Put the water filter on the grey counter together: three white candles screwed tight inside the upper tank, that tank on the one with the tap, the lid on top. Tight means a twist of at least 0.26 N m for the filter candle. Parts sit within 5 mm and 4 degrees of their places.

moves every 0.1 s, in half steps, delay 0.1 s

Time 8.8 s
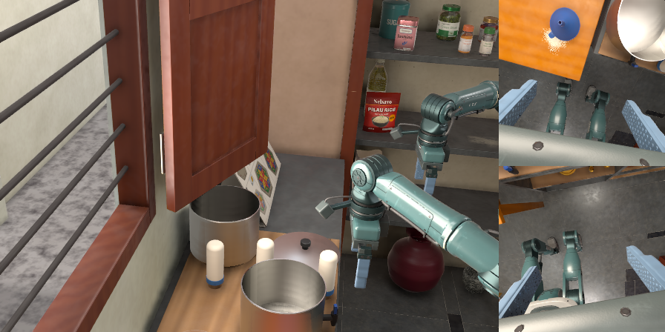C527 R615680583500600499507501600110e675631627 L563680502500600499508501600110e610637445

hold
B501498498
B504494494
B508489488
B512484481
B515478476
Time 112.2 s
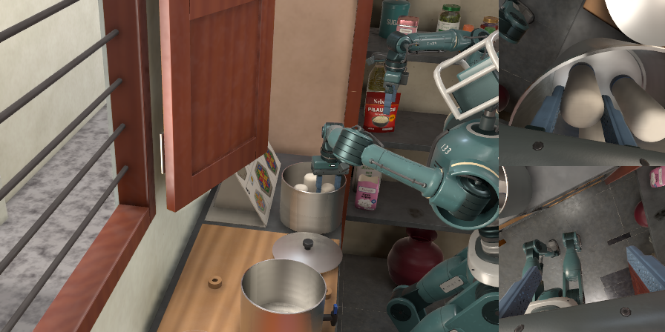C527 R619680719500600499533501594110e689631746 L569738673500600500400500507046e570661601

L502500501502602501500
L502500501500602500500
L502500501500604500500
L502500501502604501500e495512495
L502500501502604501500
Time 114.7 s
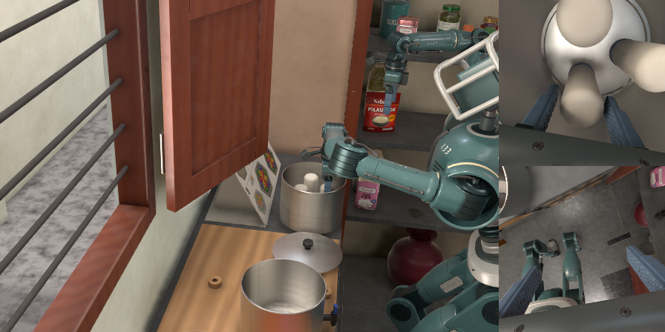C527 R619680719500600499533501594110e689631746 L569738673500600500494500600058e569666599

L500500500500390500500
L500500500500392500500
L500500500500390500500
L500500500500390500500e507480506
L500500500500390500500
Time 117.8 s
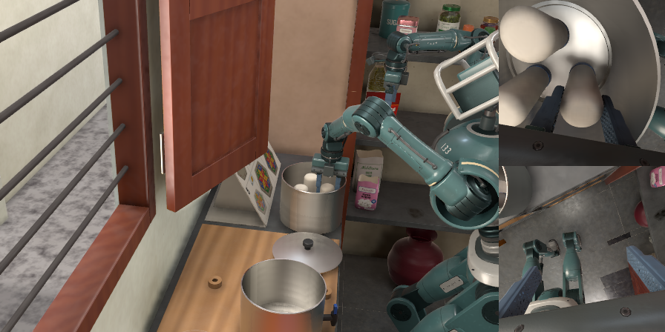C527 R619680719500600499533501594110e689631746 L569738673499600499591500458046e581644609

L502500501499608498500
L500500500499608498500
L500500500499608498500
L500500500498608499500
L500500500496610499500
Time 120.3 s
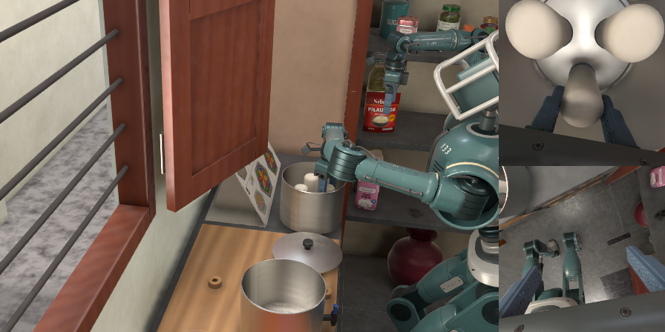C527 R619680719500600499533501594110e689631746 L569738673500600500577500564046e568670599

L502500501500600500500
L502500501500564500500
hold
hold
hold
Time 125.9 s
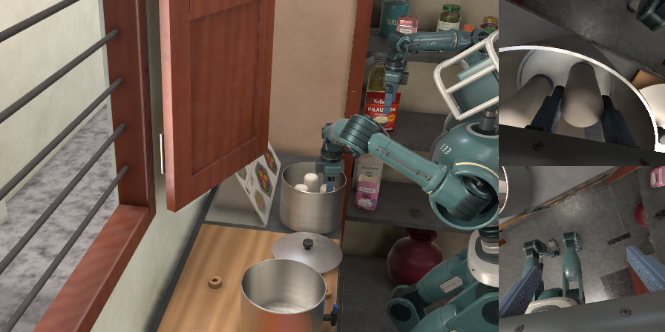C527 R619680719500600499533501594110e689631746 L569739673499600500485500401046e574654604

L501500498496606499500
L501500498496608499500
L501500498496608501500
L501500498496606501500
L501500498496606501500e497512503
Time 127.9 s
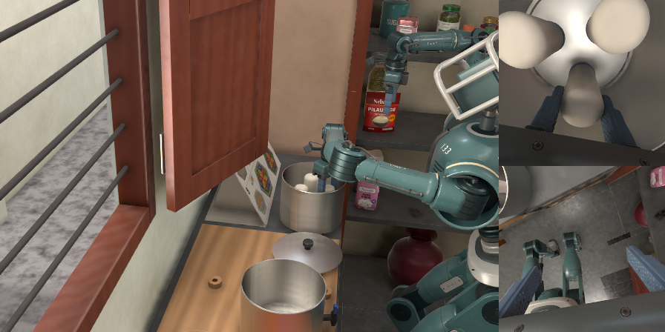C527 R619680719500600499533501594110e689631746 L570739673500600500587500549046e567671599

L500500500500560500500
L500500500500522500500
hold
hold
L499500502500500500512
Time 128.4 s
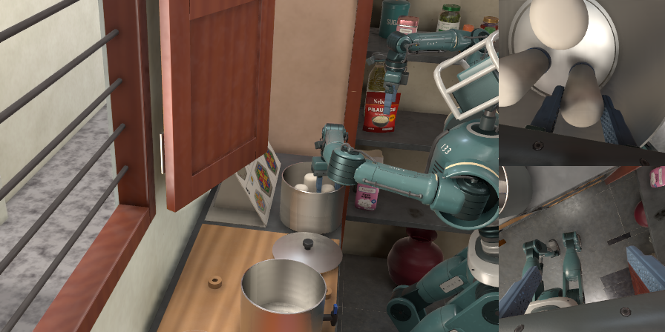C527 R619680719500600499533501594110e689631746 L569739673500600500599500513046e567672599

hold
hold
hold
L501500498500492500500
L501500498500458500500e502488501
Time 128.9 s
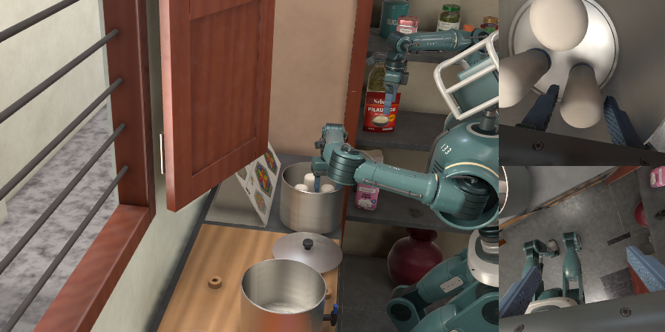C527 R619680719500600499533501594110e689631746 L569739673500600500599500514058e567672599

L500500500500422500500
L501498502500406500500
L500500500500404500500
L500500500501404498500
L500500500502402499500
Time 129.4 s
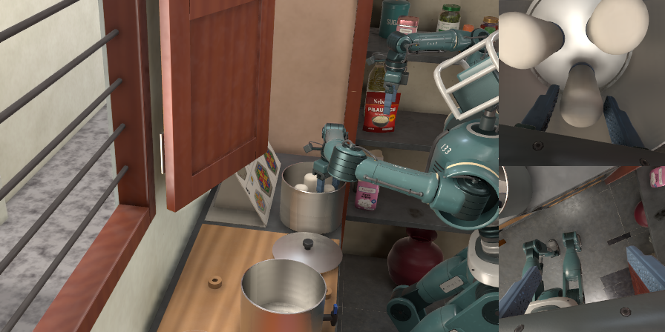C527 R619680719500600499533501594110e689631746 L570739673500600500562500578058e568670599

L500498500500402500500
L500498500500402500500e503486503
L499500502500402500500
L502500501501410498500
L500500500500444500500
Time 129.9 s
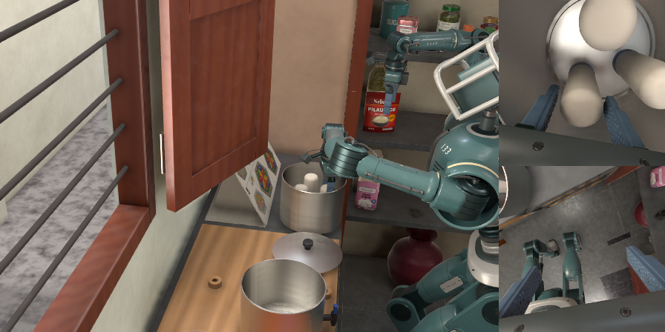C527 R619680719500600499533501594110e689631746 L570739674500600501475500597058e568667599

hold
L500500500500498500500
hold
L500500500500500500478
hold
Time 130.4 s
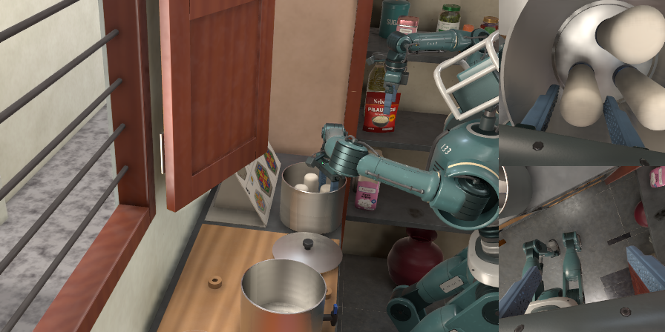C527 R619680719500600499533501594110e689631746 L569739673500600501460500591057e568667599

hold
L500500500
L500502500
L500508500
L500514500500508500500
L500516500500540500500e499506502
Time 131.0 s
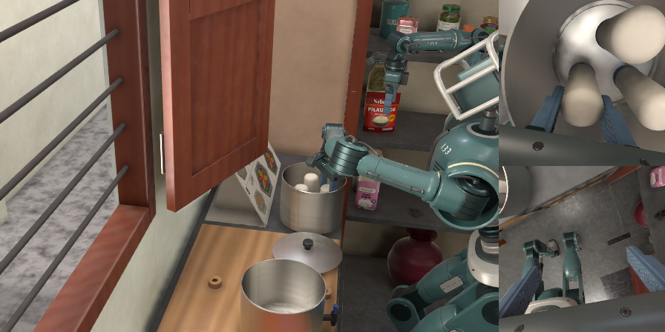C527 R620680719500600499533501594110e689631746 L570739673500600500460500592046e568667599

L500518500500576500500e498510499
L500518500500592500500
L500520500500596500500
L500520500500596500500
L500522500498592499500
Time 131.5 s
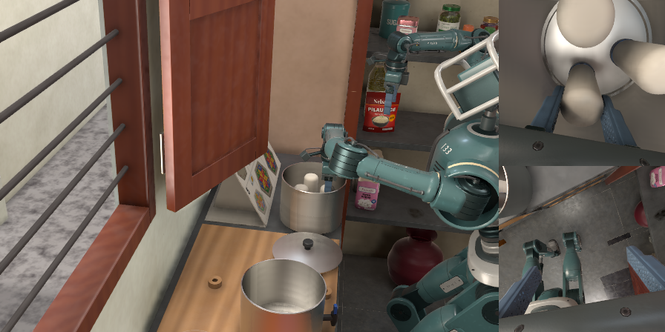C527 R620680719500600499533501594110e689631746 L570739673500600500532500595046e568669599

L500522500498576499500
L500522500498558499500
L500522500498550499500
L500522500498548499500
L500522500498548499500e500506500
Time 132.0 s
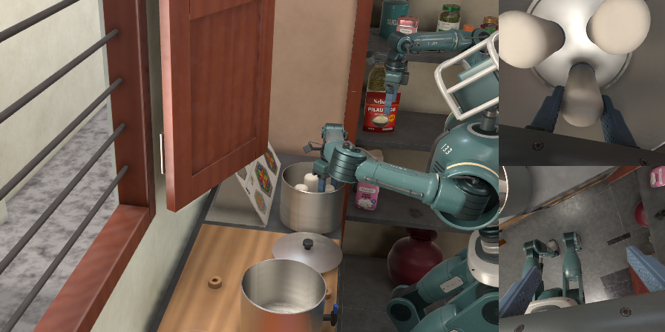C527 R620680719500600499533501594110e689631746 L569739673500600500580500560046e568671599

L500522500498546499500
L500522500498530499500
hold
hold
L502514499500506500512
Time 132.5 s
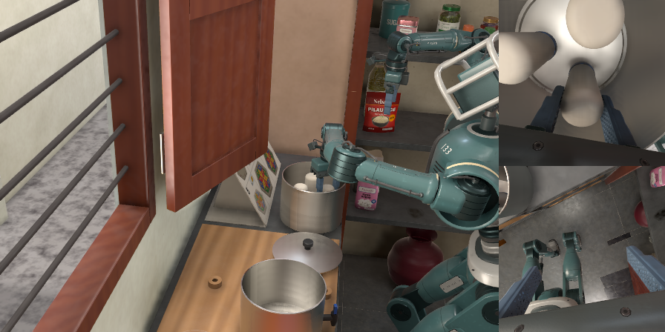C527 R620680719500600499533501594110e689631746 L569739674500600500592500540046e568671599

L502506499
hold
hold
L500498500
hold
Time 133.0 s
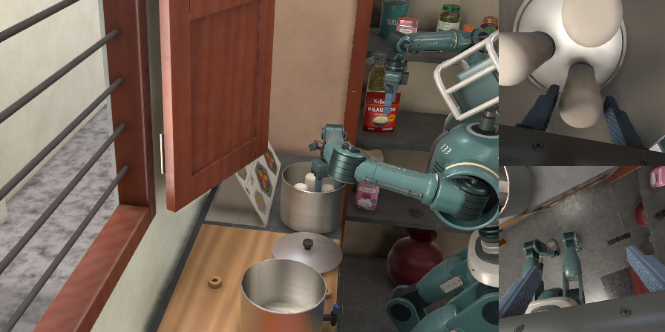C527 R619680719500600499533501594110e689631746 L570739673500600500593500538058e568671599

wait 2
R500498500 L500496500
R500490500e500488500 L500488500e500486500
R500476500e500474500 L500476500e500472500
R500464500e500464500 L500464500e500464500
R500454500e501460498 L500454500e500458500
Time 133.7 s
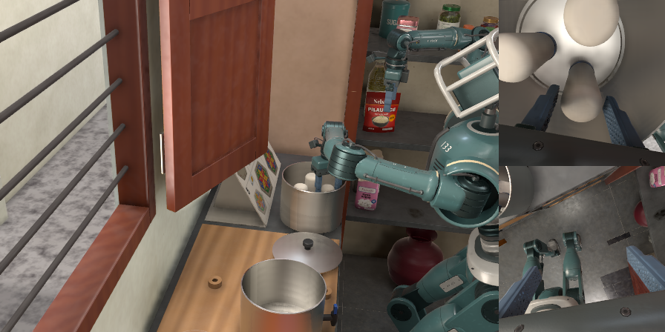C527 R619676719500600499533501594110e689626746 L570735673500600500593500538058e568666599

R500450500e501458498 L500452500e500456500
R500456500e500458500 L501456498e500458500
R500462500e500458500 L500460500e500460500
R500462500e500460500 L500462500e499462502
R500460500e500462500 L500462500e499460502
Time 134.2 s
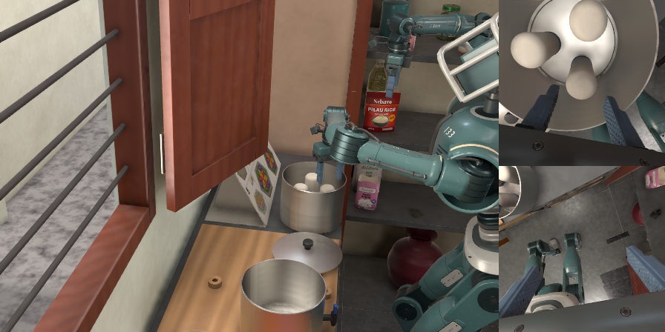C527 R619664719500600499533501594110e689617746 L570724673500600500593500538058e568656599

R500460500e500462500 L500460500e500460500
R500464500e499462502 L500462500e499462502
R500462500e499460502 L500462500e499462502
R500460500e500458500 L500460500e500460500
R500458500e500458500 L500458500e500458500
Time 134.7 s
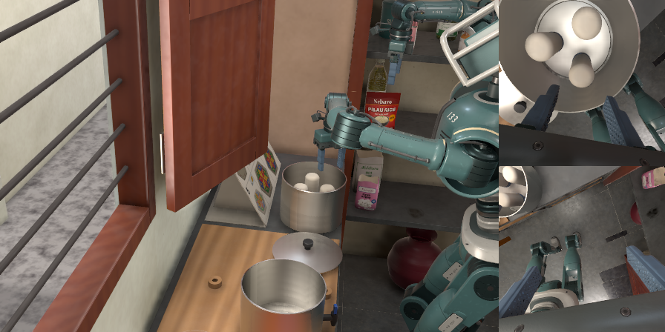C527 R619652719500600499533501594110e689603746 L570712673500600500593500538058e568643599

R500458500e500458500 L500458500e500458500
R500462500e500460500 L500462500e499460502
R500472500e501464502 L500470500e499464502
R500482500e501474504 L500484500e499476502
hold
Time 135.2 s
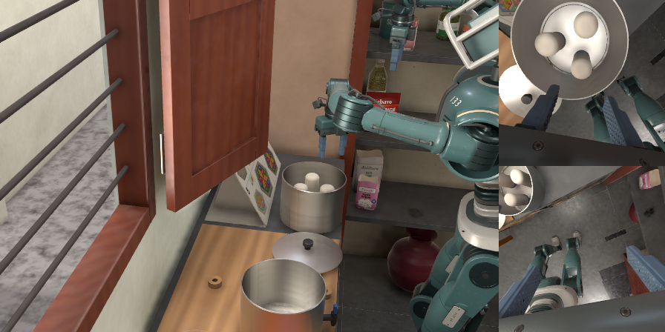C527 R619642719500600499533501594110e689593746 L570702673500600500593500538058e568633599

R500500500 L500500500
hold
hold
R500498500
B499501503
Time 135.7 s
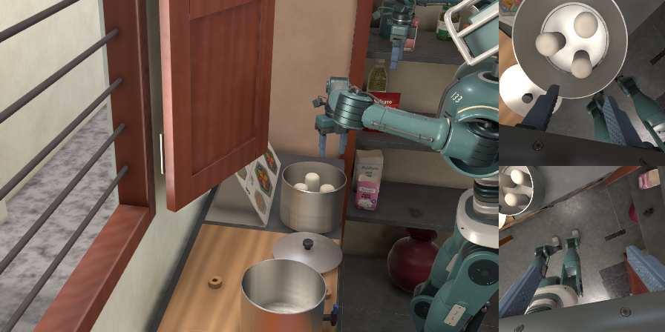C527 R619642719500600499533501594110e689593747 L570702673500600500593500538058e568633599

B494504515
B486508532
B481511543
B482510541
B488507527
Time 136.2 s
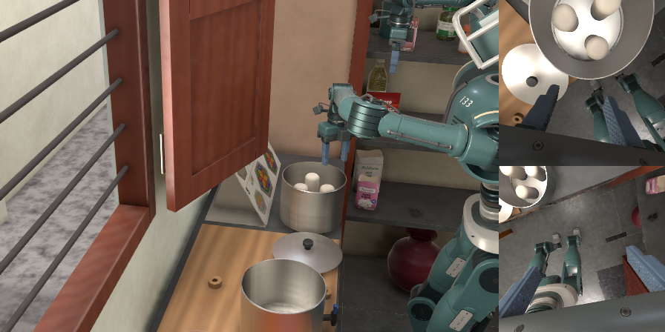C527 R615642706500600500522500598110e681593742 L571701655500600500588500548058e577633581

hold
hold
hold
hold
hold
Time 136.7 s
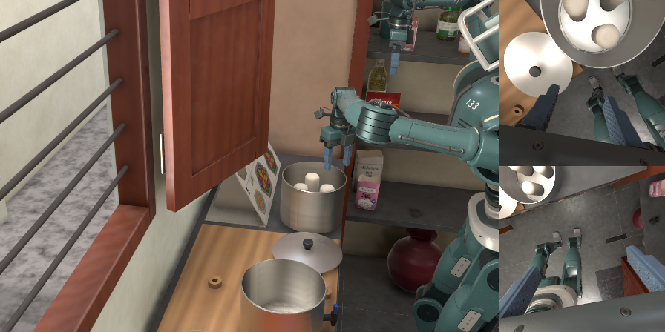C527 R615642705500600499520501598110e680593741 L571702653501600500587500549058e579633579

hold
hold
L487518501500476500473
L477536502500450500500
L470546504500432500500
L468548504500420500500
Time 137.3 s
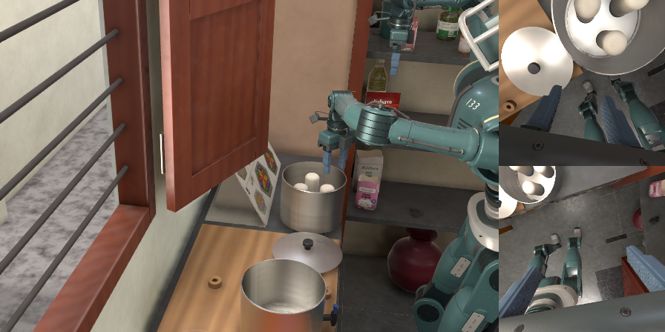C527 R615642705500600499520501598110e680593741 L568707653501600500572500569043e579637580

L466548501500416500500
L466546503501418502500
L470544502501430502500
L477538502499448502500
L485520502500472500500
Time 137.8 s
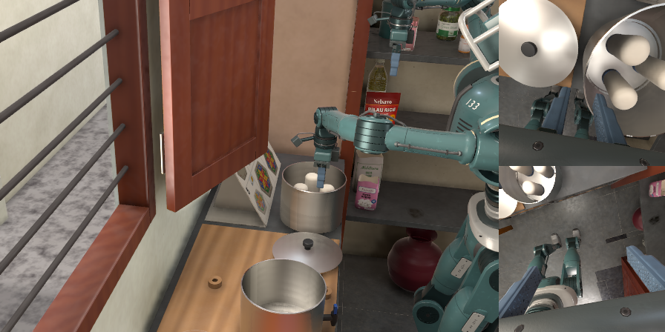C527 R615642705500600499520501598110e680593741 L559719654500600500508500600031e579644584

L496506501
hold
hold
L499522502499500502496
L499548502
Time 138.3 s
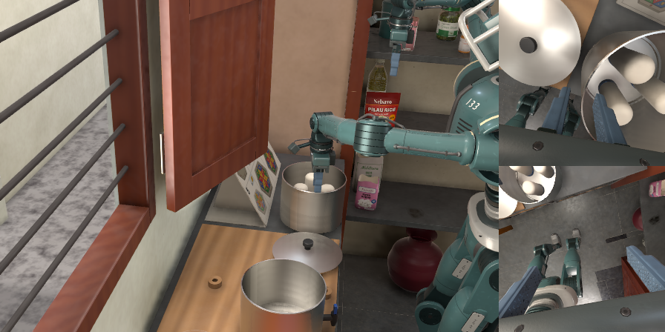C527 R615642705500600499520501598110e680593741 L558722654500600501500499600031e579645585

L502564501
L501564498
L501552498500502500500
L500536500
L500518500
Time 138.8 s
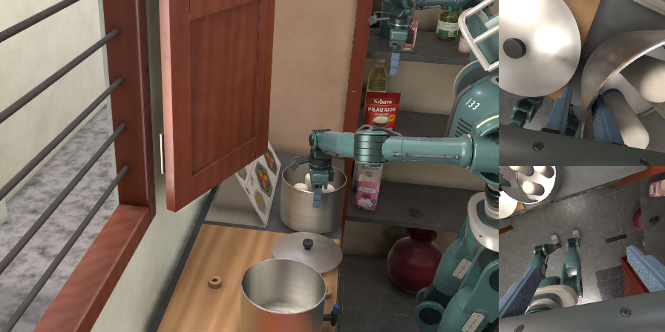C527 R615642705500600499520501598110e680593741 L558737654500600500501500600027e580654587

hold
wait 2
L499500502500500500474
L501500502
hold
hold
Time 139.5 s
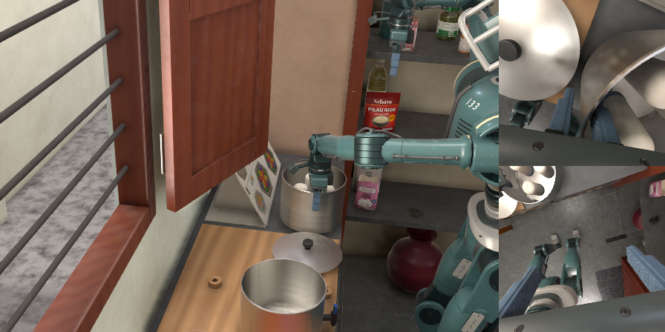C527 R615642705500600499520501598110e680593741 L559738654500600500501500600013e580655588

L500500500
hold
hold
hold
L497492497e498486499
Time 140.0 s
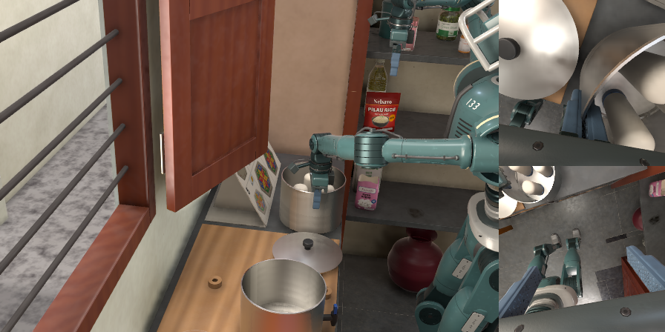C527 R615642705500600499520501598110e680593741 L559738655500600500502500600003e580655588

L499480496500496500500
L504456493500494500500
L513434489502492501500
L523418485512488503500
L529400477516480502500
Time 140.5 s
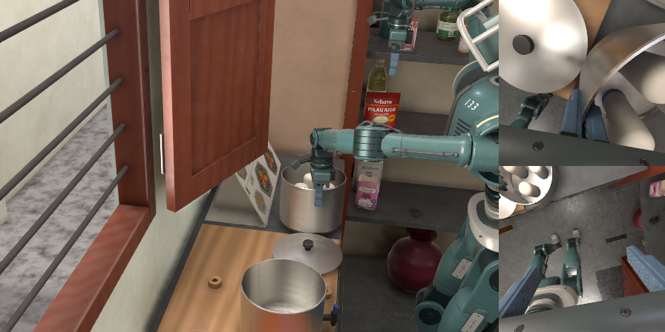C527 R614642705500600499520501598110e680593741 L561731651500600493497507600003e579646585

L532402467514472502500
L534412466514468504500
L535420464514468504500
L533420461514468504500
L530422458514468504500
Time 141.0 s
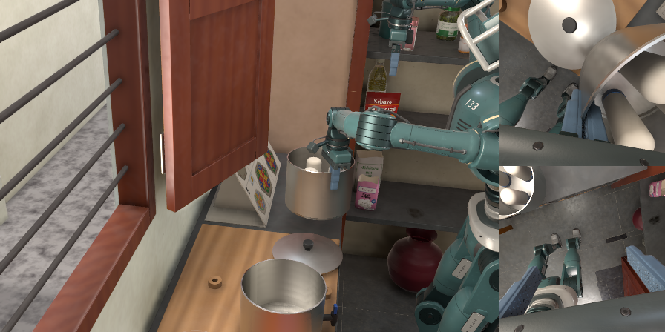C527 R614642705500600499520501598110e680593741 L569712641501600494472506596003e578634572

L527422453513468506500
L522424448513466506500
L516428442512466508500e527458416
L505436435511468507500e530468413
L496444431511468507500e534478412
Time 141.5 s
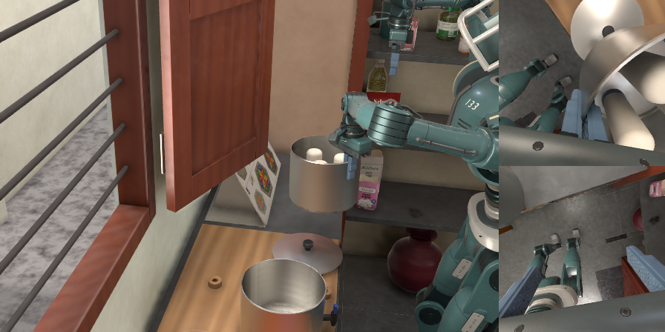C527 R614642705500600499520501598110e680593741 L577694624502600495441505580003e584622551

L487456424510466509500e540486407
L480466420509466511500e542498408
L476474421508468510500e542506412
L471480422508468510500e547504417
L470484419507468512500e550508422
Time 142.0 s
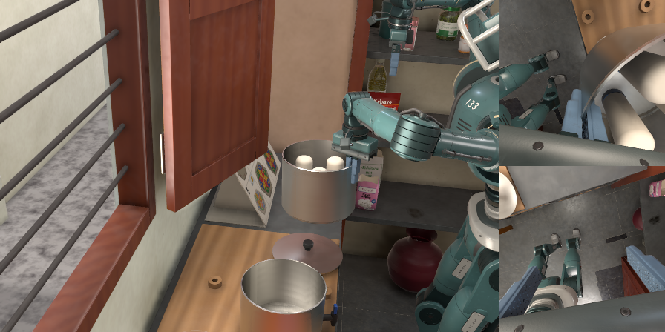C527 R614642705500600499520501598110e680593741 L573688602504600496419506558003e593622530

L470486419507468512500e551514425
L472490420505468512500e549518433
L472492420503468511500e547522442
L469494421503468513500e551520443
L469494421503466513500e548518451
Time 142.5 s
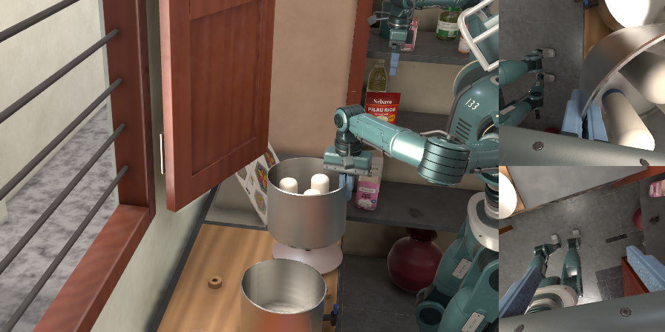C527 R614642705500600499520501598110e680593741 L566688579505600498405505529003e604627515

L470494419503466513500e547520455
L472496420501468513500e544522460
L472498420499472512500e540522465
L471500422499476512500e537520471
L473500433499482512500e532518475
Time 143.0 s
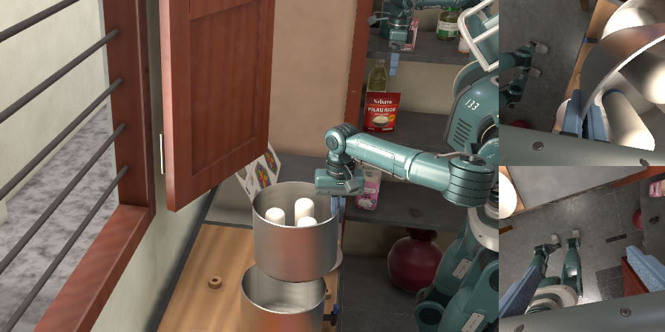C527 R614642704500600499520500598110e680593741 L558691556505600499400505499003e613632507

L477500446498490514500e526516480
L487498465e523506485
L491496481
L495490495
hold
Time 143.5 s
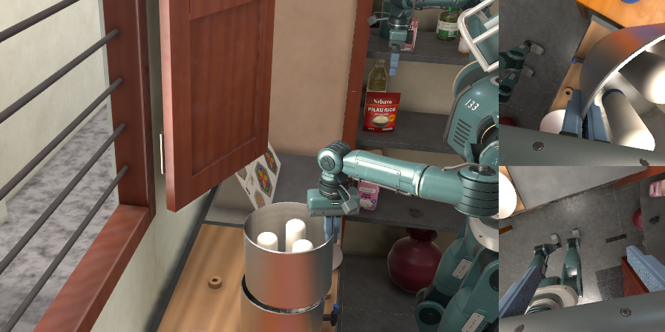C527 R614642704500600499520500598110e680594741 L554694545505600500400505492003e615634505

L498486501498500516500
L497486503497500518500
L498486501497500518500
L499486502498500516500
hold
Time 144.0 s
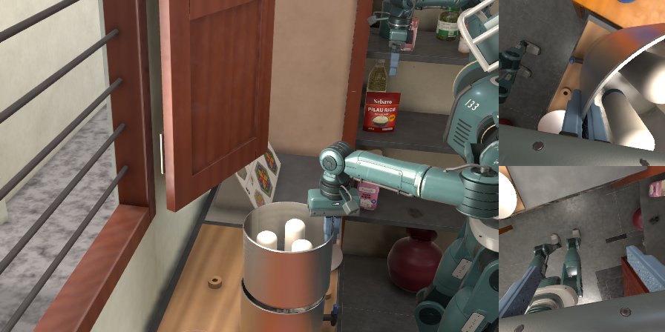C527 R614642704500600499520500598110e680594741 L554694545502600499400501492003e617635504

L498486501498500514500
hold
L498488501498502516500
L497496503498504516500
L497506503498508514500
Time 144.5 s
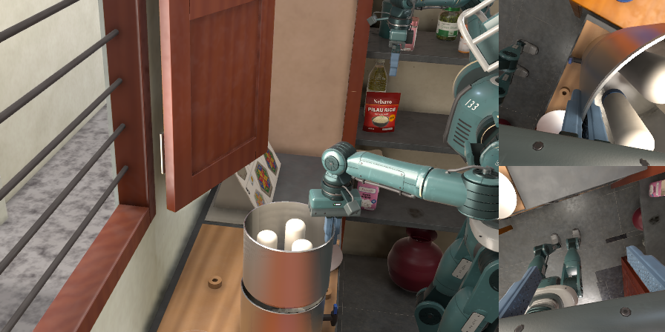C527 R614642704500600499520500598110e680594741 L554695545500600499400499493003e617635504

L498510501
L498506501498502514500
L498502499
L500502500
L498502499
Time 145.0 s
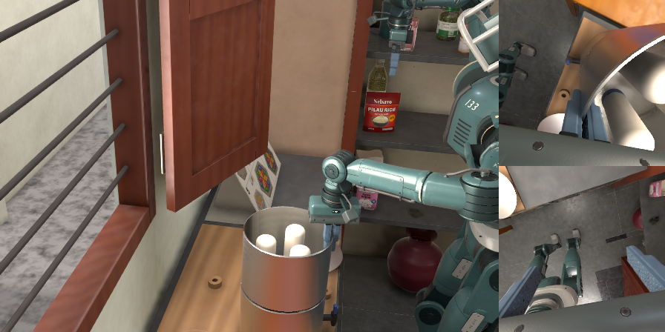C527 R614642704500600499520500598110e680594741 L554701546498600500400498497003e617636504

L498498499497500512500
L499498498
hold
hold
L502488501499500512500
hold
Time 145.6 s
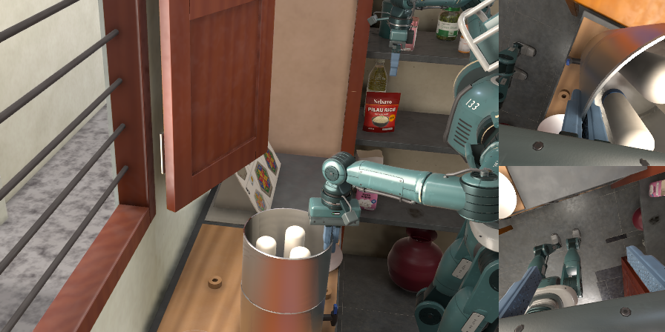C527 R614642705500600499520501598110e680594741 L554701546498600499400498497003e617637503

hold
hold
L502486501499500512500
hold
hold
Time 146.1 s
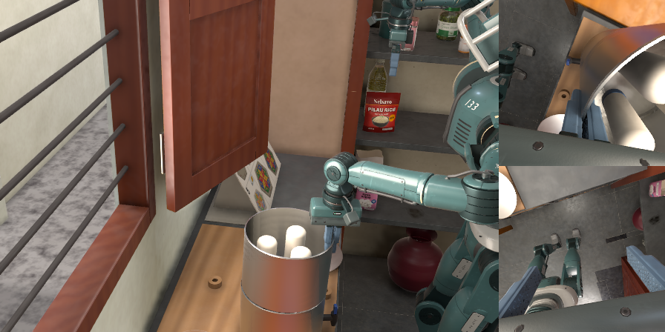C527 R614642704500600499520500598110e680594741 L554701546497600500400497497003e618637503

hold
L501486502497500510540
L501498502501500498540
L506504500499500496535
L501508498
